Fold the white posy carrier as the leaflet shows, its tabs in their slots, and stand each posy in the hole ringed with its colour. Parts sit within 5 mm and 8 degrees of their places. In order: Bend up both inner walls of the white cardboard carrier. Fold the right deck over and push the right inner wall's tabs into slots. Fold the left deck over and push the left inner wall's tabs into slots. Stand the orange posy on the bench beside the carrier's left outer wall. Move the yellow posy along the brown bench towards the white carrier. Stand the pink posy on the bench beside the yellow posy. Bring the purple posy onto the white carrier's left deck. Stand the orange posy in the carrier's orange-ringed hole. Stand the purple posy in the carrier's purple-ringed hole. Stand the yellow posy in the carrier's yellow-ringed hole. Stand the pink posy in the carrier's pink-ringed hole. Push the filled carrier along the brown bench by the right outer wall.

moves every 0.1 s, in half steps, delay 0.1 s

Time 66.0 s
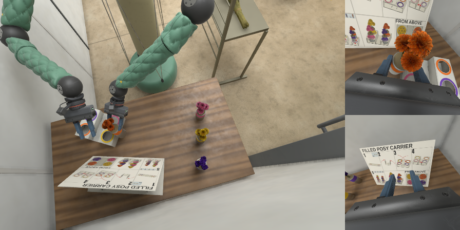C572 R397686287516557420402500481039e293667414 L406730307475560424405500531053e513623395

L500530500
L502532502
L501542504
L502550502
L501552506
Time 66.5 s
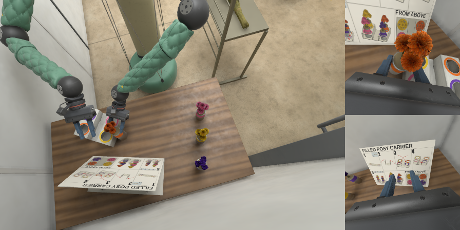C572 R398686287516557420402500481039e293667414 L406739306475560424405500531053e510631396

L497556508
L497548508
L497538508506502499517
L497530508
hold
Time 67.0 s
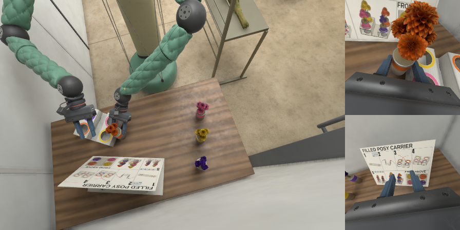C572 R398686287516557420402500481039e293667413 L406746306475558423405500531053e509639398

hold
hold
hold
hold
hold
